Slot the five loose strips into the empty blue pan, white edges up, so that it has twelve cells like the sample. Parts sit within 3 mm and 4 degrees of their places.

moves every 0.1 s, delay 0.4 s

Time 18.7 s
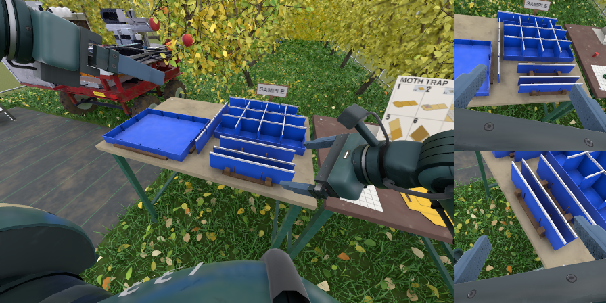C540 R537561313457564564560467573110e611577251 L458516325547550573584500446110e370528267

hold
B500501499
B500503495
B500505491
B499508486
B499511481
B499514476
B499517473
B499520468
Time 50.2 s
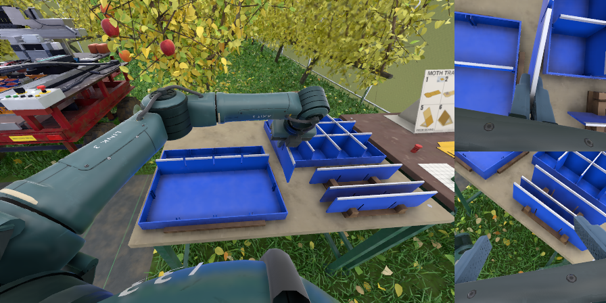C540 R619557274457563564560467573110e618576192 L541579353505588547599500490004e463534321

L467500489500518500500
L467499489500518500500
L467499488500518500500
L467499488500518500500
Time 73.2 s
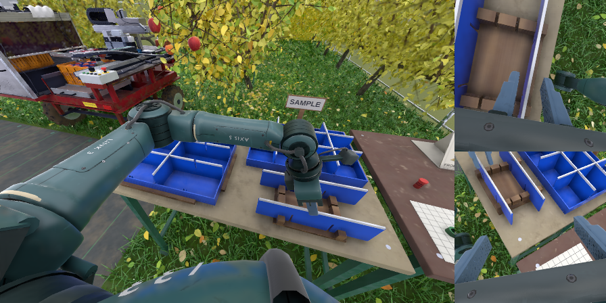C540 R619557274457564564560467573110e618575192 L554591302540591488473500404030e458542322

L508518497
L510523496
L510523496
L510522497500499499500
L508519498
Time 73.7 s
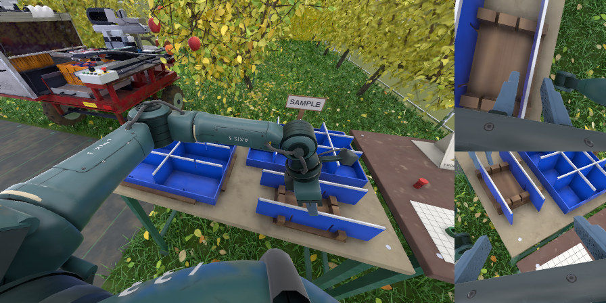C540 R619557274457564564560467573110e618575192 L555594301540591488473500404030e460544322

L505511499
hold
hold
L499500500500500500470
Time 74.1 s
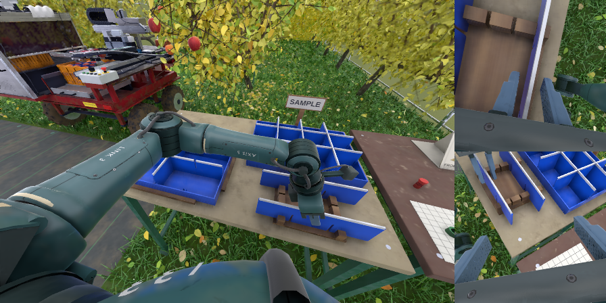C540 R619557274457564564560467573110e618575192 L559603300541591489474500403030e464550320

hold
hold
hold
hold
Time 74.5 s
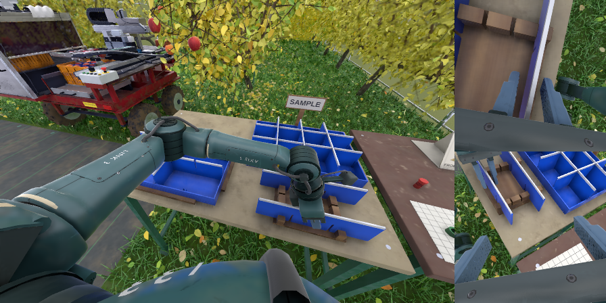C540 R619557274457564564560467573110e618575192 L560605300541591489474500403030e464550320

hold
hold
hold
L500487500
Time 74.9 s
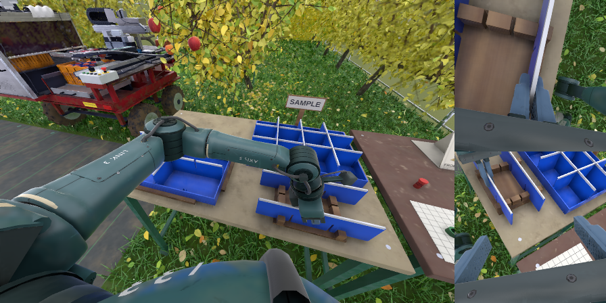C540 R619557274457564564560467573110e618575192 L560605299541591489474500403004e464550320

L500474501
L498463502500499500500
L494459505500497500500
L487459511500493500500
L479465516500489500500
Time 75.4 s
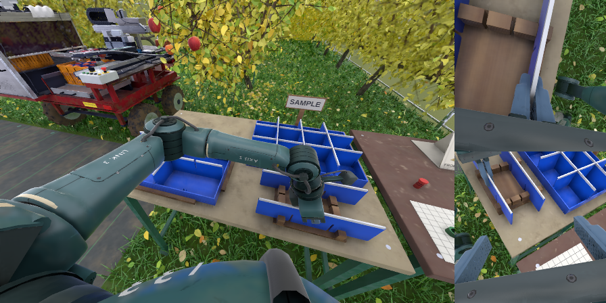C540 R619557274457564564560467573110e618575192 L560601300541591489474500403004e464547320

L471474523500485500500
L466481527500482500500
L465488528500481500500
L464493528500481501500
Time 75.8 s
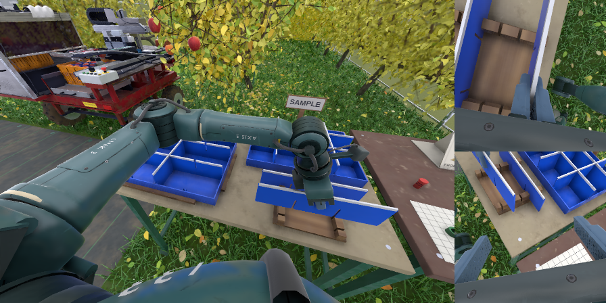C540 R619557274457563564560467573110e618575192 L556585303542591492481500402004e458538323

L464496528499481501500e465492498
L464497528500481500500
L463499528500481500500
L463499529500481500500
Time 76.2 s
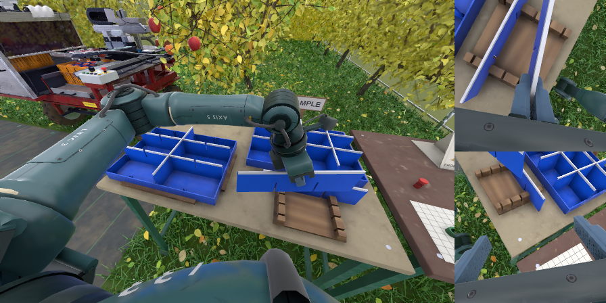C540 R619557274457563564560467573110e618575192 L541577314542590504508500400004e442534324

L463500529500481500500
L463499528500481501500
L463499528500480501500
L463499528500481500500
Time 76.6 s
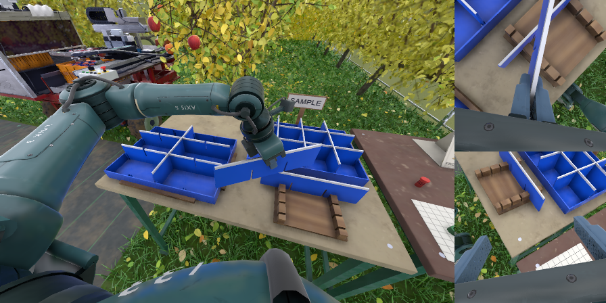C540 R619556274457564564560467573110e619574193 L526575327540590515536500407004e427531321

L462499528500481500500e476498490
L462498528500481500500e479496490
L462499528500481501500
L462500528500481501500
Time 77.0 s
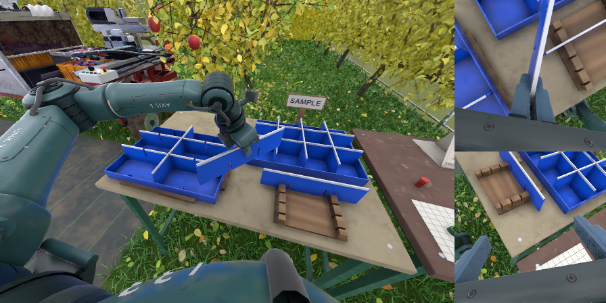C540 R619556274457564564560467573110e619574192 L509574339533591526562500421004e415532318

L462500528500481500500
L463503526501481500500
L466507524501483500500
L472512520500486500500
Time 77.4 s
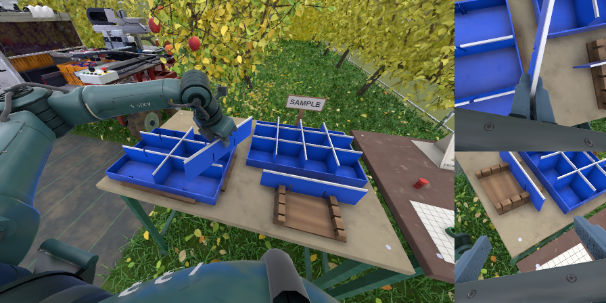C540 R619557274457563564560467573110e618575192 L493576351524591534581500442004e406532313

L480516514500490500500
L488518508500494500500
L495512503
hold
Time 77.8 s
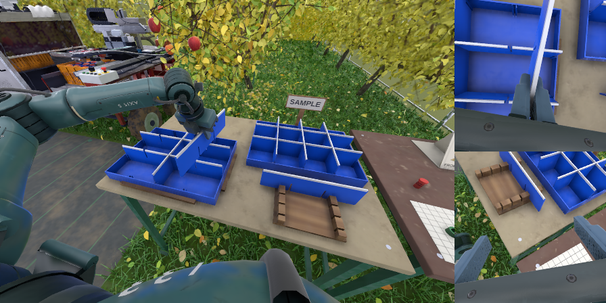C540 R619557274457564564560467573110e618575192 L478578362515591540594500466004e400534310

hold
hold
L501507499500499501500
L501514499e501501502
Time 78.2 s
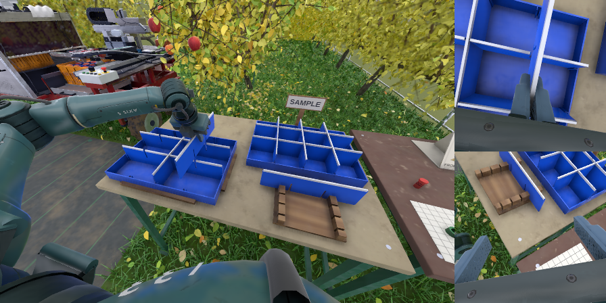C540 R619557274457564564560467573110e618575192 L473584365512591540596500473004e399536309

L501520499500499500500
L500521500
L500520500
L500516500
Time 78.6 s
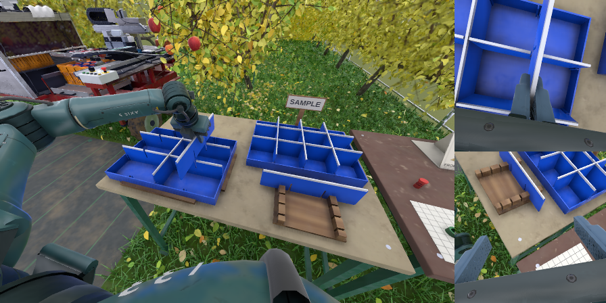C540 R619557274457564564560467573110e618575192 L473587365510591540597501474004e400537309

L500514499
L500513500
L500514500
L500516500
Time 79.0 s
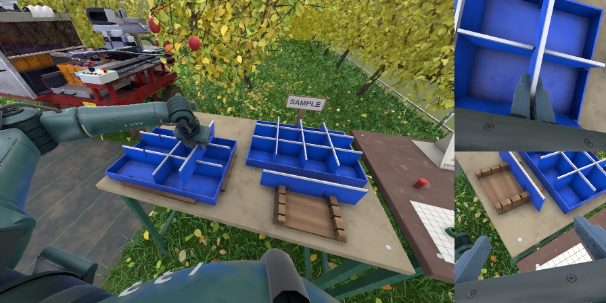C540 R619557274457564564560467573110e618575192 L473595365510591541597500474004e400540309

L500517500
L500515500
L500510499
hold
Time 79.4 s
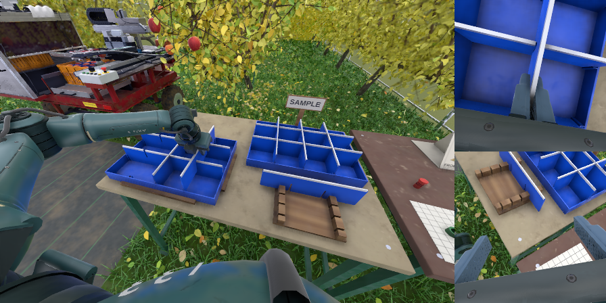C540 R619557274457564564560467573110e618575192 L473602365510591541597501474004e400542310

hold
L500500500
L500500500500500500526
hold
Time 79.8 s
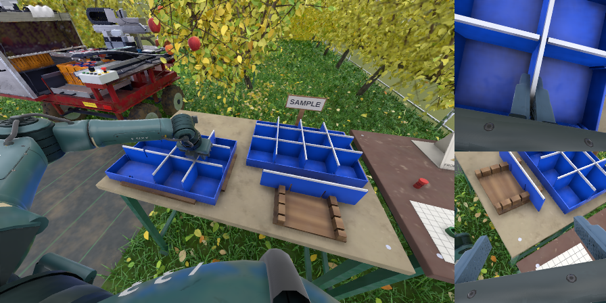C540 R619557274457564564560467573110e618575192 L473606365511591541597500474004e401544310

hold
hold
hold
hold
hold
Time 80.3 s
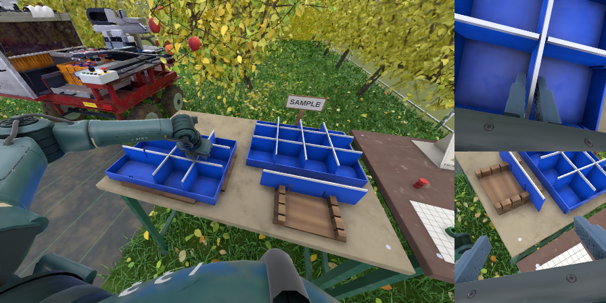C540 R619557274457564564560467573110e618575192 L473606365511591541597500474022e400544309

hold
L499490495
L498478490
L498469486500501500500e491484495
L502466484500503500500e493483496
L515472483500508500500
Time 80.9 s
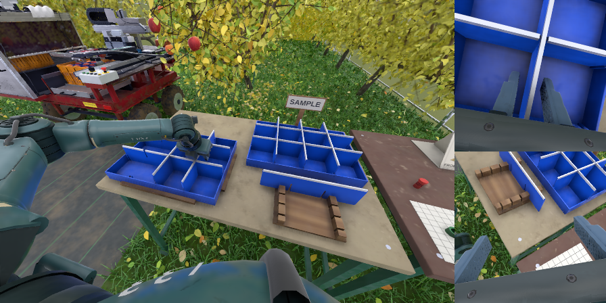C540 R619557274457564564560467573110e618575192 L473606365510591541597501474030e400544309

L528483484500514500500
L536491486500518500500
L537495487500519500500
L537497488500518500500
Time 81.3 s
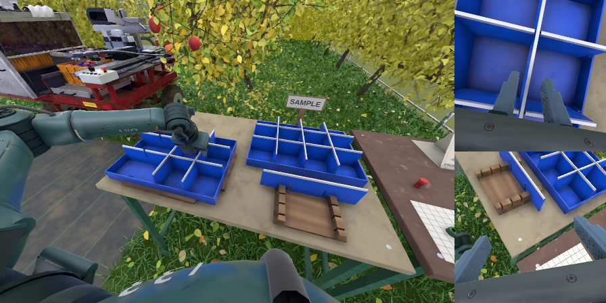C540 R619557274457564564560467573110e618575192 L474592359512590541596500471030e398538308

L537498488500518500500
L537499489500518499500
L537500489500519499500
L537500489500519499500e523498511
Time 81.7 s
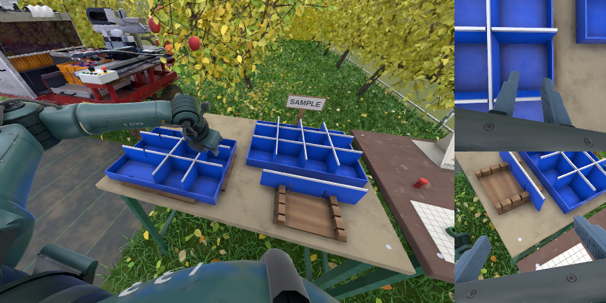C540 R619557274457564564560467573110e618575192 L489588352522590537585501447030e405537313

L537500488500518499500
L536500488500518500500
L537499488500518500500
L536500489500518499500
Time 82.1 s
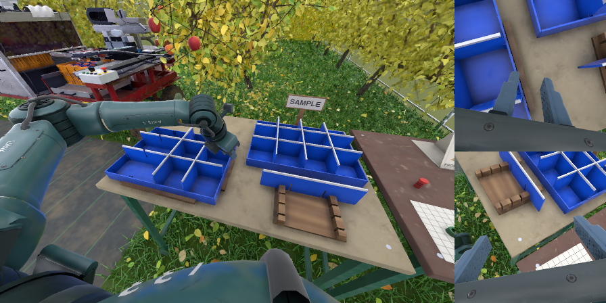C540 R619557274457564564560467573110e618575192 L505588347532590529567500426030e415538318

L536500489500518499500
L536500489500518499500
L536500488500518500500
L535500488500518500500
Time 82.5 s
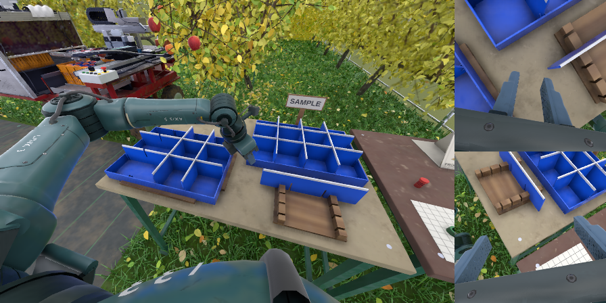C540 R619556274457564564560467573110e618575192 L521587342539590519544500410030e426538321

L536499489500518499500
L536500489500519499500
L535501488501518499500
L534502489501517499500
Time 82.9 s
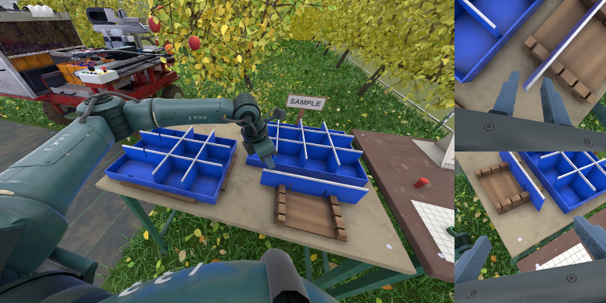C540 R619556274457564564560467573110e618575192 L536588337543590507518499402030e440539323

L531504489500516500500
L524506492500513500500
L516506495500509499500
L508504497
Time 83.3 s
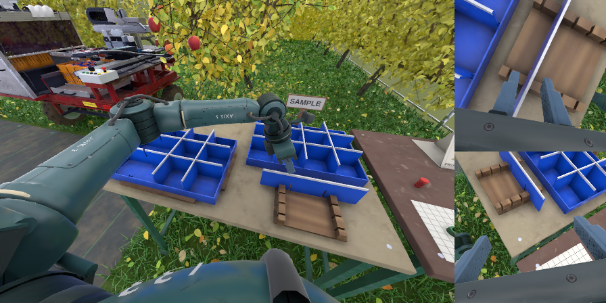C540 R619556274457564564560467573110e618575192 L552588332544590495491499400030e455542323

L503502499500501500500
hold
hold
L504508499
